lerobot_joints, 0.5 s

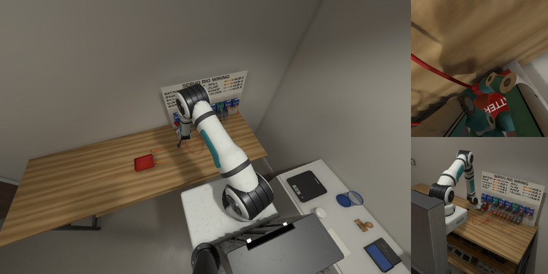R joints -14 61 103 22 -25 -9, 692 121 53, 65 1 -76, 76 0 65, 36, tips 0 28 100, 11 -3 144, 16 20 108, -15 19 106, -12 -3 145. Torso joints 875. Camera 11 165 949, 53 -19 -83, -33 -95 0
{"j1.pos": -14.2, "j2.pos": 60.7, "j3.pos": 102.5, "j4.pos": 21.6, "j5.pos": -24.8, "j6.pos": -9.0, "grip.pos": 23, "thumb_x.pos": 0.0, "thumb_y.pos": 28.3, "thumb_z.pos": 99.6, "index_x.pos": 11.0, "index_y.pos": -3.0, "index_z.pos": 144.4, "middle_x.pos": 15.9, "middle_y.pos": 19.9, "middle_z.pos": 107.7, "ring_x.pos": -15.5, "ring_y.pos": 18.5, "ring_z.pos": 106.4, "little_x.pos": -12.4, "little_y.pos": -3.3, "little_z.pos": 145.3, "t1.pos": 874.8}

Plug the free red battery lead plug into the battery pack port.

{"j1.pos": -14.0, "j2.pos": 63.1, "j3.pos": 99.1, "j4.pos": 22.5, "j5.pos": -24.2, "j6.pos": -10.0, "grip.pos": 23, "thumb_x.pos": 0.0, "thumb_y.pos": 28.2, "thumb_z.pos": 99.7, "index_x.pos": 2.7, "index_y.pos": -2.9, "index_z.pos": 140.1, "middle_x.pos": 16.1, "middle_y.pos": 20.8, "middle_z.pos": 107.3, "ring_x.pos": -15.4, "ring_y.pos": 18.5, "ring_z.pos": 106.7, "little_x.pos": -3.1, "little_y.pos": -1.9, "little_z.pos": 140.6, "t1.pos": 874.8}
